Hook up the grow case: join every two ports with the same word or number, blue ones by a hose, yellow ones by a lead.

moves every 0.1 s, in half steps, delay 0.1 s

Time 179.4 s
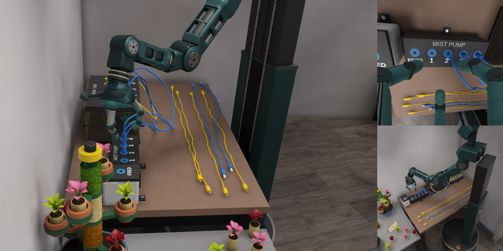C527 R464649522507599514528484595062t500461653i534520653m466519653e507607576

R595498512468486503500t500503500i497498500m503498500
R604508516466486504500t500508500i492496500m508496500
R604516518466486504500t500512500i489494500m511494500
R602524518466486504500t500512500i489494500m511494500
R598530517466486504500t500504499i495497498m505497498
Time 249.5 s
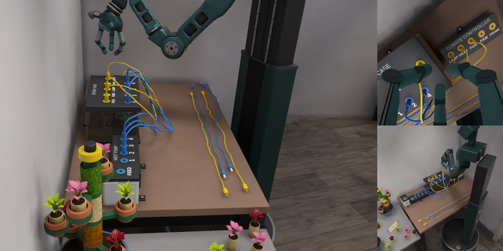C527 R437628643494599514581497558030t500477653i520512653m479512652e499616634

R535480427492466518500t500501499i498499499m502499499
R537482426492466518500t500497501i502501501m498501501
R539486426492466518500i505503502
R541488425491466516500
R545490424489464515500
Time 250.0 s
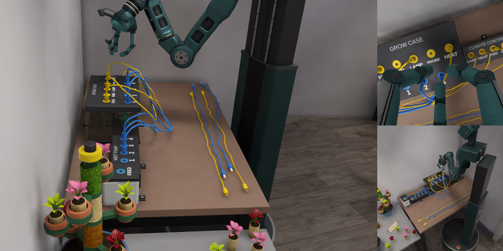C527 R446623623474597503559514579027t500478652i518511652m481511652e508622629

R546492424489464515500
R547496428489464515500
R547498428489464513500
R550500429488464511500
R552502429490462510500
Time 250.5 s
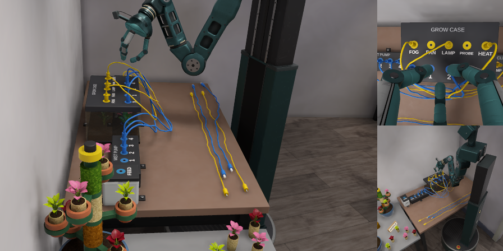C527 R458621604463592484528527592028t500478652i519511652m481511652e519628625

R554506430490462510500
R554508430490462510500
R555510432492462510500
R557510434492462508500
R557512436492462508500
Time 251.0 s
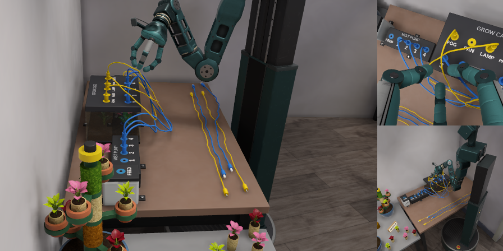C527 R472622585464586465493535593028t500478652i519511652m481511652e531632622

R555516436492462508500
R556518438494460510500
R558520440494460510500
R558520440494460510500
R557522442496462509500
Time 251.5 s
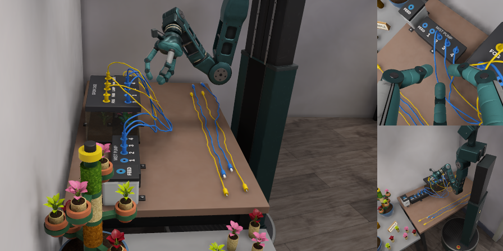C527 R488627568472581448459539583028t500478652i519511652m481511652e542633620

R555524445496462509500
R556526447496462509500
R556526448496462511500
R554526449497460513500
R553528451497462513500
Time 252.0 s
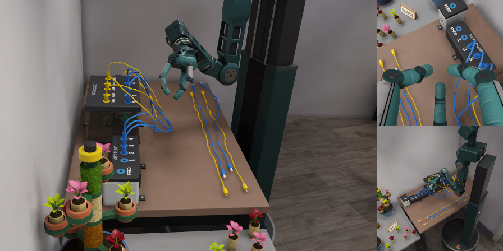C527 R503633554484577438430535562028t500478652i519511652m481511652e549634621

R553530453497462513500
R553532455497462513500
R552532458497464515500
R548534458496464517500
R549536460496464517500
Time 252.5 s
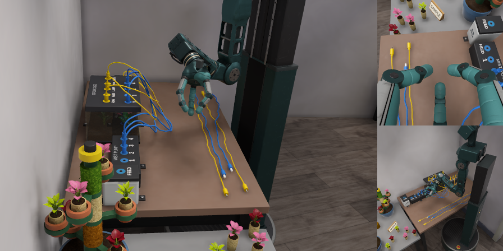C527 R516640543495574433411527537028t500478652i519511652m481511652e550634622

R547536461496466519500
R545536463494466520500
R542536466495466522500
R540538468493468522500
R538538469491468523500
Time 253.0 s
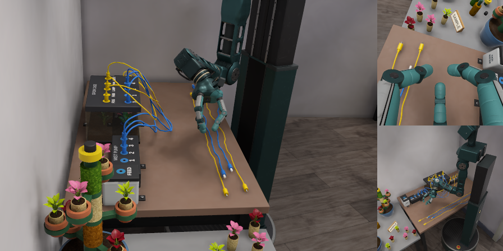C527 R530651532504571429400509503028t500478652i519511652m481511652e550634621

R537540471491468523500
R535540474489470525500
R533542474489472525500
R532544477487474525500
R527544475485474526500
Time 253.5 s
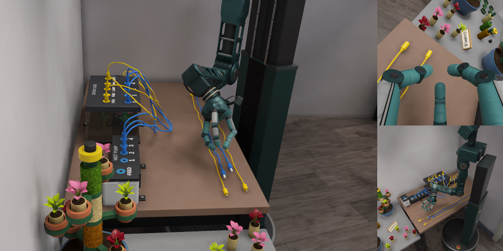C527 R539661525508565424404486477028t500478652i519511652m481511652e549634621

R528552477483476526500
R525558474481476525500
R521560477484480522500
R516556480487486515500
R511546485492492510500
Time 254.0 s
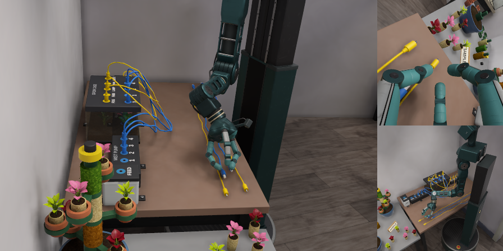C527 R546675518511555417415462463028t500478652i519511652m481511652e549634620

R504532491
R501518494498498502500
hold
hold
hold
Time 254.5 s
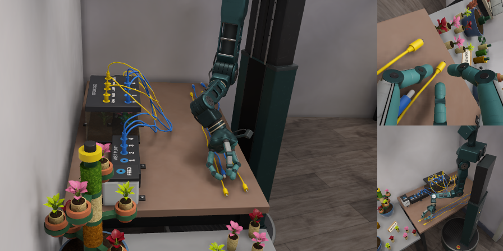C527 R547681516512553416418457462028t500478652i519511652m481511652e549634619

R497504486500502500500
R494508473
R492512465500502500500
R492512465
R497516470
R501518475
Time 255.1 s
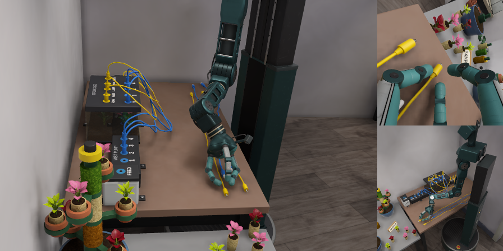C527 R545683511511553416417457463028t500478652i519511652m481511652e547633613

R502518483
R500514492
R500508498
hold
hold
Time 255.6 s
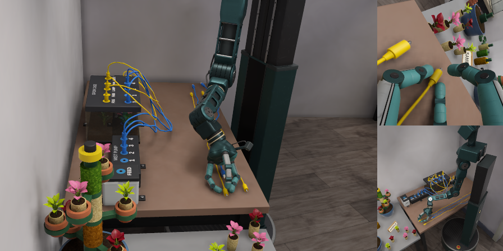C527 R545687506511552415417457463027t500479652i519511652m481511652e545633608

Rt500501501i498499500m501499501
Rt500504500i496498500m503498500
hold
Rt500503500i496498500m503498500
Rt500502499i496498498m503498499
Rt500507497i491495495m508495496
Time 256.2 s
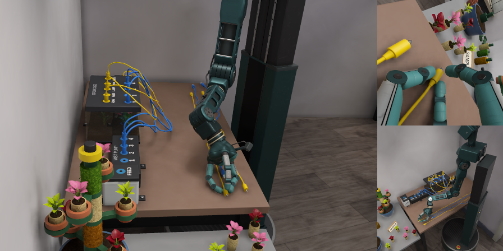C527 R545687506511553416417457463018t500483652i516509652m485509652e545633608

Rt500510496i488493493m512493494
Rt500507497i492495496m509495496
R500500500t500507497i495497498m509495495
R500494500t500508496m510494494
R500486500t500505498i503502502m506497497
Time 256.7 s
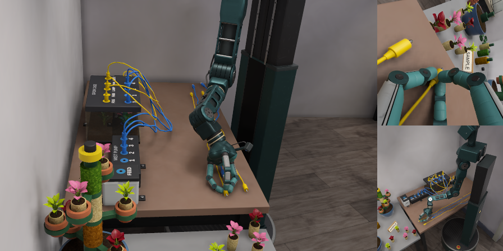C527 R545687506511553416417457463006t500486651i504502646m487507651e545633608

R493472504500500502500t500503498i504503502m504497498
R483462508501498506500t500505498i503502501m506497497
R465448510501494512500t500502499i504502502m502498499
R445438510502490520500
R426432508504488526500t500503498i502501501
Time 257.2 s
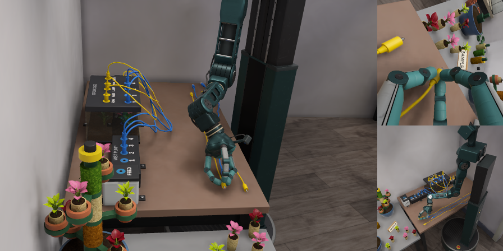C527 R542680507510554416420454461009t500485651i508504648m487507651e545633610

R415432507502488528500t500504498i499499500m505497498
R409436506503490530500t500506498i497498499m506496497
R407442506503490530500t500506498i496498498m508495496
R405448507503490530500t500507497i496498497m509495495
R401454506503492530500t500508496i496498497m510494494
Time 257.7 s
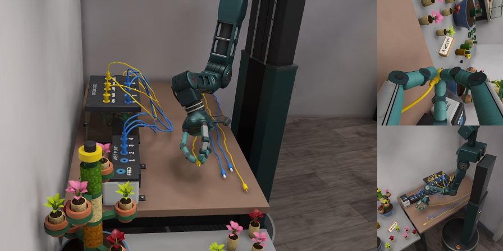C527 R520663509504558418438437453008t500485651i507504648m487508651e540631604

R397462507501494531500
R399476506499496533500t500508497i499500501m509495496
R410502508496500536500t500507497i501501502m507495497
R426528508489504535500t500508497i500500501m508495496
R451556509484508528500t500508496i498499499m511493494
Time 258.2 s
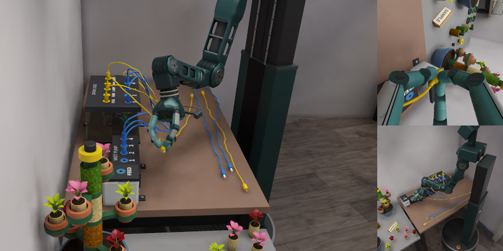C527 R494656511492557418461422450006t500486652i504502647m487507651e531629599

R473572506478512521500t500509496i497498498
R487570505478512511500m511493494
R490558502480510504500i498499499m511493494
R490538500488506501500
R490526500
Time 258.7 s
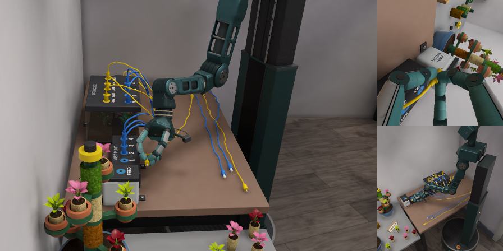C527 R486670512478540411471410467005t500486652i503502647m487507651e537631607

R494512501498502500500t500507496i501500500m509494495
R498504500t500506497i503502501m507495496
hold
Rt500504498i503502502m505497498
R500502500t500503499i504502503m502498499
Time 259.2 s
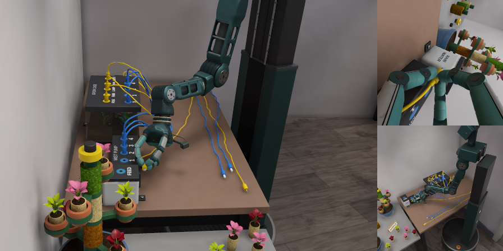C527 R484674512476537410471409470007t500486652i505503648m487507651e537632607

R496504499t500502499i505503502m501498499
R491508498i504502502
R491508498500498500500m502498499
R494508499m502498499
R494506499
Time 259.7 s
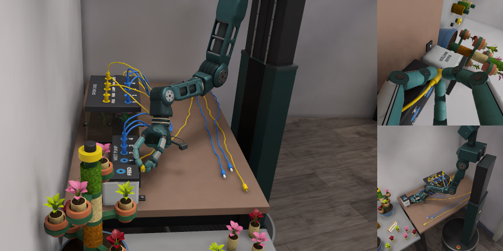C527 R483675512476537410471409470012t500485652i510506650m486508652e536631606

R492508500498500498500
R490510500
R489510498
R491504498500500500500m502498499
Rt500501500m501499500
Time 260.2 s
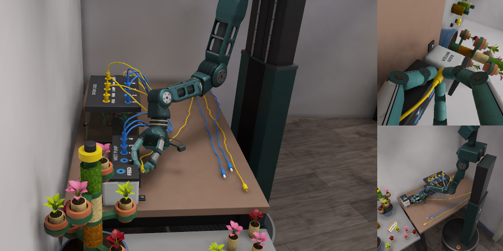C527 R482677511477536410470409471012t500485652i512507651m487508652e535631606

hold
hold
R498502500i498499499
R500498500t500508496i489494494m509495495
R506492501t500517491i478487485m521488487
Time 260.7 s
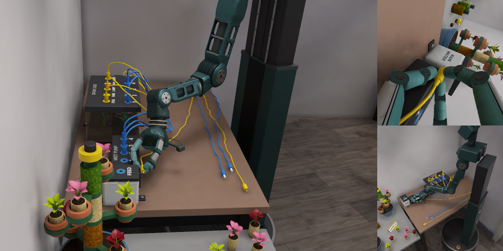C527 R481677511478536410471409471013t500485652i513507652m487508652e534631606

R509480502502502498500t500526483i469482473m530483475
R507466505501506494500t500520488i475485481m524486482
R501450504499514486500t500517490i479488484m521489486
R493440506497520478500m520489486
R486436509496524472500
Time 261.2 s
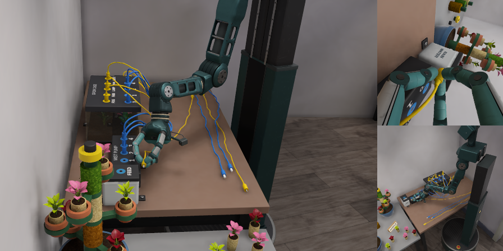C527 R482670512475538411465411472008t500487651i510506650m489506650e536631607

R482436512496526472500t500519489i477487483m522488485
R481436515496528472500m522488485
R479436517496528472500t500518490i478487484m521489486
R478438521494528473500i479487484m520489486
R477442524494528473500m520489486
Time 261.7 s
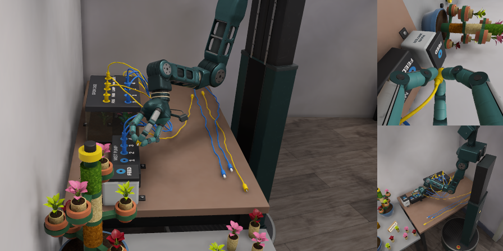C527 R478653516464543417439422486008t500487651i510506650m489506650e534631606

R475444526492528473500
R474444528492528473500
R474450530492528475500
R474452532492528475500
R475454534492530475500i479487484m521490486
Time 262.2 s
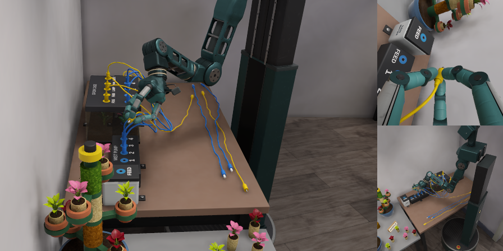C527 R471639523455548425421439509008t500487651i510506650m489506650e529630605

R475458536492530475500i479487484m521490486
R476462538492530475500i479487484m521490487
R474466541490530476500i479487484m521490487
R474468541491530477500t501517490i479487484m521490487
R477472542493530477500t501517490i479487484m521490486
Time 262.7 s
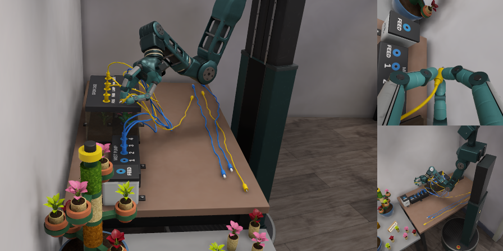C527 R464628533448554434415460534008t500487651i510506650m489506651e525629606

R479476542493530477500t501517490i479487484m521490486
R477478544493532477500t501518490i479487484m521490486
R477480544493532477500t501518490i479487484m521490486
R477484544493530477500t501517490i479486484m521490486
R477488544495530477500t501517490i479486484m521490486
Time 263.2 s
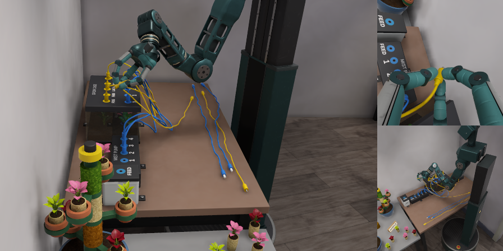C527 R458622545443562446422480559008t500487651i510506650m489506651e521628608

R479492544495532477500t501517490i479486484m521490486
R479494546495532477500t501518490i479486484m521490487
R481496545495530477500t501518490i479486484m521490487
R481498545497530476500t501517490i479486484m521490487
R481502543497532476500t501517490i479486484m521490487
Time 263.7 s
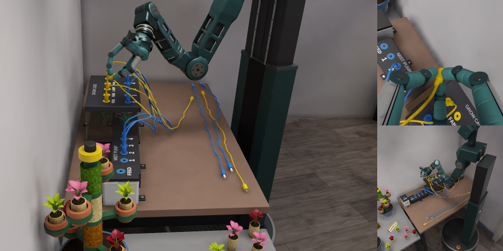C527 R453620557444572458439499579008t500487651i510506650m489506651e517626610

R481504543496530474500t501517490i479486484m521490487
R483506543496530474500t501517490i479486484m521490487
R483508541496530474500t501517490i479486484m521491487
R484510540498530474500t501517490i479486484m521491487
R484510540498528474500t501517490i479486484m521491487
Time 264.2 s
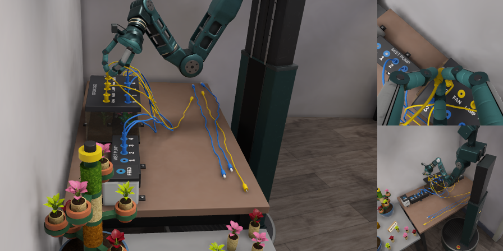C527 R448622568453583470464513592008t500487651i510506650m489506651e513625612

R486512538498528474500t501517490i479486484m521491487
R486516538498528472500t501517490i479486484m521491487
R486518536498526472500t501517490i479486484m521491487
R487518534498526472500t501517490i479486484m521491487
R489518531497526470500t501517490i479486484m521491487
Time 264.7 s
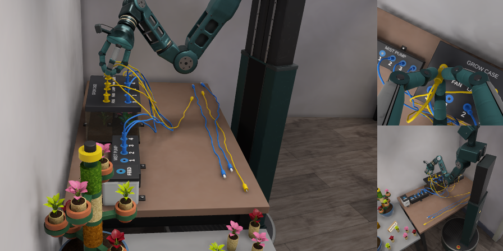C527 R445626578468592478492521598008t500487651i510506650m489506651e508623615

R489520531497524470500t501517490i479486483m521491487
R488522529497524470500t501517490i479486483m521491487
R490524527497524470500t501517490i479486483m521491487
R489522525497522470500t501517490i479486483m521491487
R491526525497522468500t501517490i479485483m521491487
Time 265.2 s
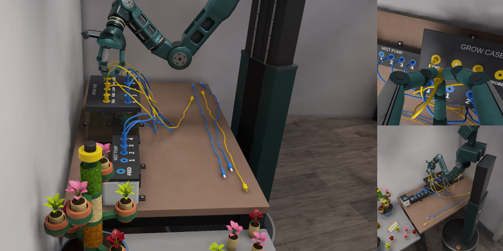C527 R442631585488597481518521596008t500487651i510506650m489506651e503620618

R491530525497522468500t501517490i479485483m521491487
R493536522495520468500t501517490i479485483m521491487
R492540520495516470500t501517490i479485483m521491487
R495538515497512476500t501517490i479485483m521491487
R498532509499508486500t501517490i478485483m521492487
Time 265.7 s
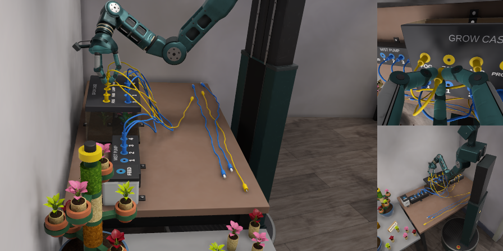C527 R441640592515596477542515589008t500487651i510506650m489506651e498617621

R499520504499504494500t500518490i479488485m522487485
hold
hold
hold
hold
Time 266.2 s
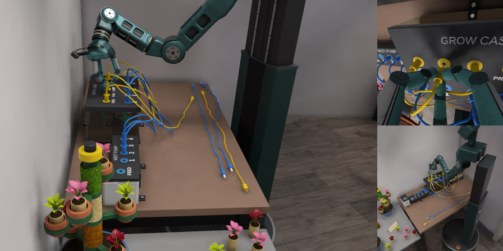C527 R440645593521595475546513588008t500487651i510506650m489506651e498616622

R498506498496500501500t500520488i477486482m524486482
R496510499494502501500t500521488i476486482m525486482
R498510500
R502508500
R506508499
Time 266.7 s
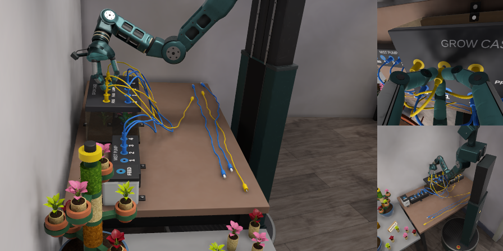C527 R440646593520594473547515587008t500487651i510506650m489506650e499617623

R506508499
R502510500
R500514500502500502500
R502518498505500503500t500524485i473484478m528484478
R503524497507500503500t500526483i470483474m531482474
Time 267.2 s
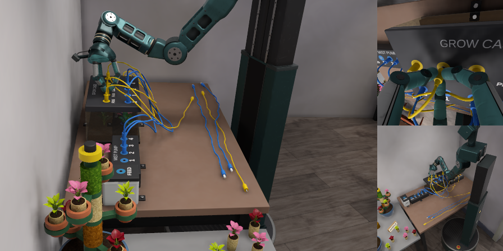C527 R440648593519594473547515587008t500487651i510506650m489506650e500618623

R503526495t500529480i467481470m534481469
R503530495504500501500
R505528497m533481470
hold
R502510498
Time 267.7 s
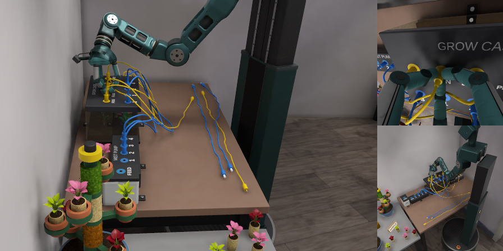C527 R440650593516596476547514587007t500488651i510506650m490506650e501619622

R500498498
R500496498
hold
hold
Rt500526483i470483474m530483474
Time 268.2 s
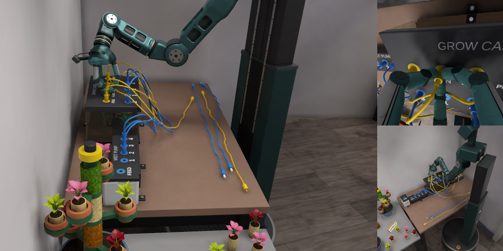C527 R440650593517596477547513587007t500488651i510506650m489506650e501619622

Rt500513493i484491489m517490489
Rt500496500i502501500m498501500
Rt500490502i509505503m491505503
Rt500490502i510506503m491505503
Rm491505502
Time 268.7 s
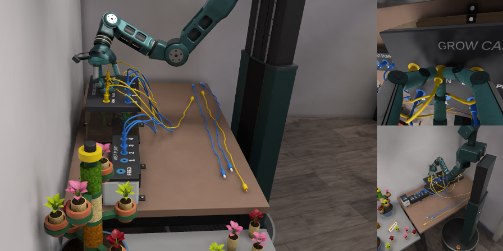C527 R440649593517596476547513587014t500483651i513507651m487508651e501619622

Rt500498500i503502500m494504501
hold
R500494502t500496500i506503500m492504501
R500478502t500490500i510506500m488507500
R500460500t500485500i513508500m482510499
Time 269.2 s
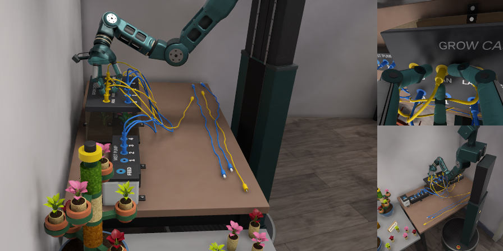C527 R440649593517596476547513587033t500476652i520512652m477513653e501618622

R500446500t500488500m484509498
R500432500m488507498
R500420500m493504499
R500432500m501499500
R500464500m507496501
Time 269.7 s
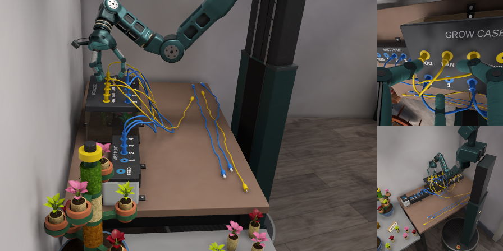C527 R440634593517596476547513587067t500461653i533519652m458524651e496615622

Rm508495501
hold
R500500500
R500496500
R500484500e500482500
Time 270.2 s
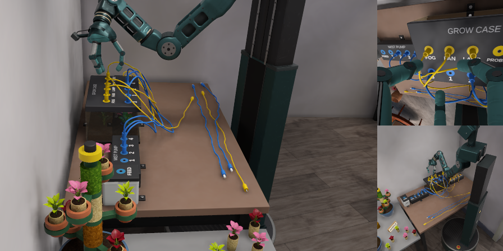C527 R440629593517596476547513587062t500461653i534519652m465520652e494613622

R500466500e500464500
R500452500e498452500
R502446500e496452501
R500448500e496452501
R500454500e498454500
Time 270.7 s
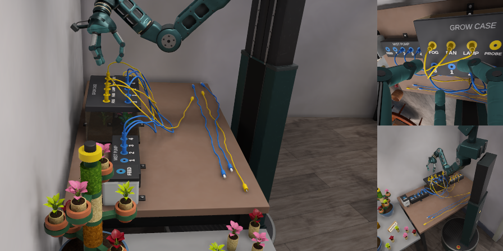C527 R440620593517596477547513587062t500461653i534519652m466520652e493604622

R500456500e500456500
R500460500e502458500
R500474500e504466499
hold
hold
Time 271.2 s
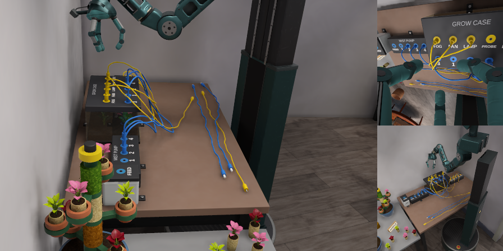C527 R440609593517596476547513587062t500461653i534519652m466520652e493593622

hold
hold
hold
R526500523498500500500t500505500i496498500m504498500
R551502546497504503500t500511500i491495500m509495500
